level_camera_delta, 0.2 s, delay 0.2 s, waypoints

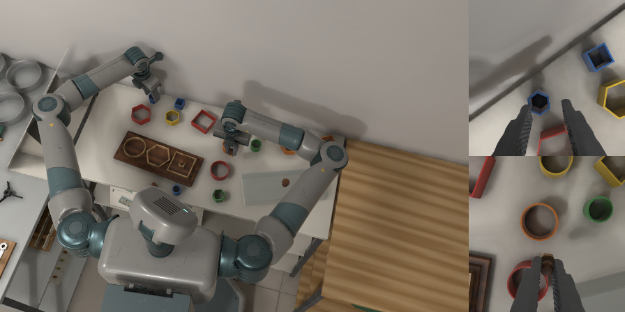R 48 1544 757, 0 100 0, 95 0 -31, 16. L -268 1574 1013, 9 99 8, 75 -1 -66, 42. Base. Camera 1633, 3 90 43, 100 -4 0

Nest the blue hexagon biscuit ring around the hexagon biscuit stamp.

R433500501500499500497 L495502513502501501500 B500500500
